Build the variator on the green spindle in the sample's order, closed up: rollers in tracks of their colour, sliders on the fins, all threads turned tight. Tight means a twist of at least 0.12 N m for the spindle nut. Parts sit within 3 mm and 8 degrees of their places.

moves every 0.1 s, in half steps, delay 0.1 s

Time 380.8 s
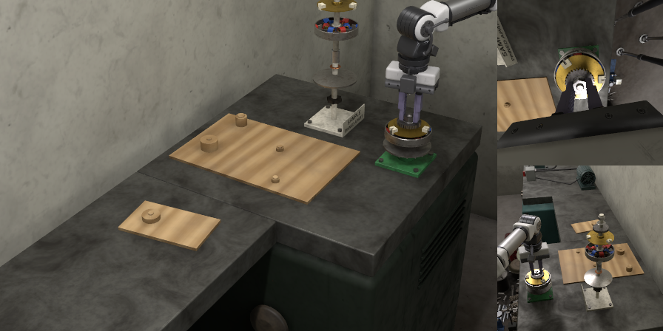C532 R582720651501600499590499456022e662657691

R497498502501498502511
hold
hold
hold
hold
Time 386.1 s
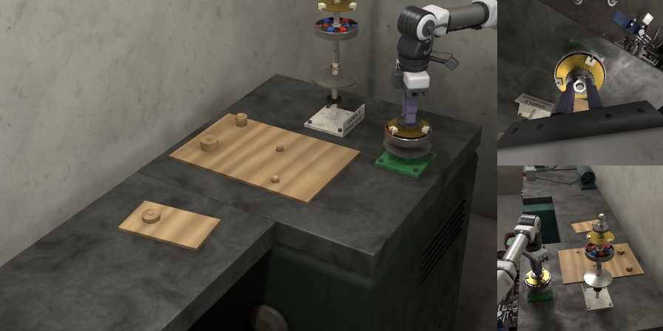C532 R581720651500600500508500400022e659675696

R500500500500500500500
R500500500500500500497
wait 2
R500500500500546500500
R500500500500592500500
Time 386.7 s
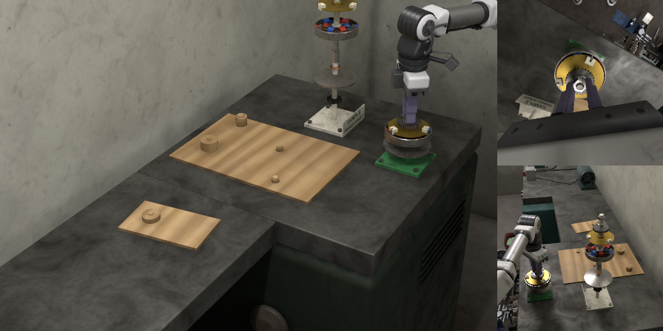C532 R581720651500600500503500400022e659675696

R500500500500608500500
R500500500501608502500
R499500498501610502500
R499500498501610502500e509452488
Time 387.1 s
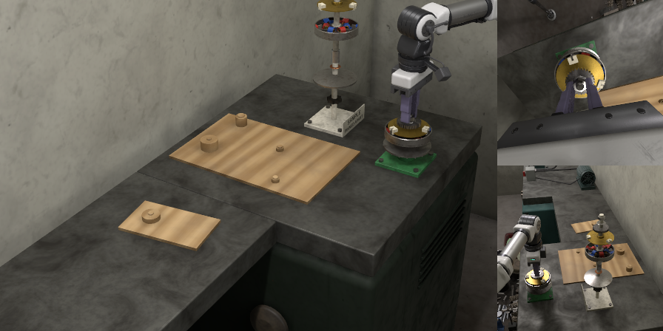C532 R581720651500600500430500429022e661667694

R499500498499610503500
R499500498499610503500
R498500497498610501500e500482493
R496500498500610500500e498488497
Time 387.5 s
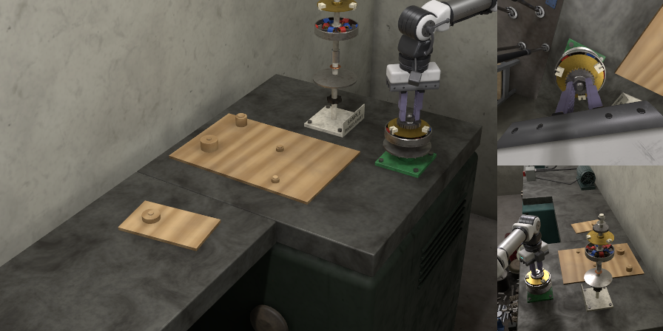C532 R582720651500600500400500503022e663658691

R496500498501610502500e497504502
R496500498499610503500e500500500
R495500499499610503500e498508504
R495498499502610503500e498500501
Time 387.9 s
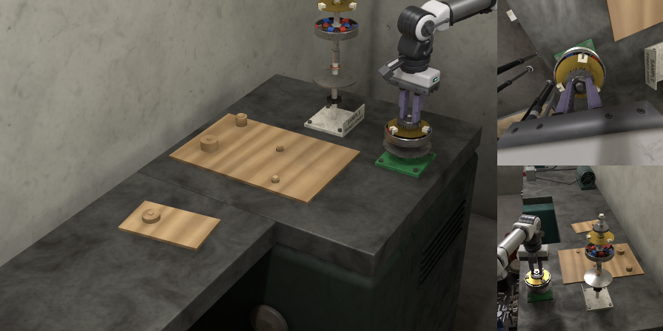C532 R582720651501600500435501576022e663656691

R495498499502610503500e499508503
R495498499500610504500e502500499
R493498500500610504500e499508503
R493498500502606503500e498498501
